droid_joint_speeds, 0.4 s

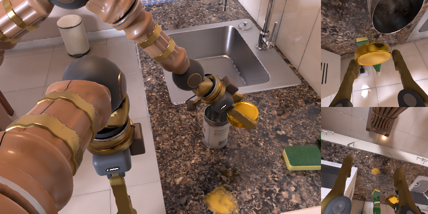R joints 133 17 66 112 126 70 -101, 363 -34 303, 0 0 -100, 0 100 0, 100. L joints 125 -5 3 87 22 10 -18, 673 184 181, 71 -1 -70, 2 100 0, 83. Torso joints 541. Camera 418 -280 710, 6 70 -71, 99 -15 -7

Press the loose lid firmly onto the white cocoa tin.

[0.00, 0.01, 0.00, 0.01, 0.00, 0.00, 0.00, 0.00, 0.11, 0.47, 0.13, 0.49, -0.25, 0.43, -0.18, 0.26, 0.000]
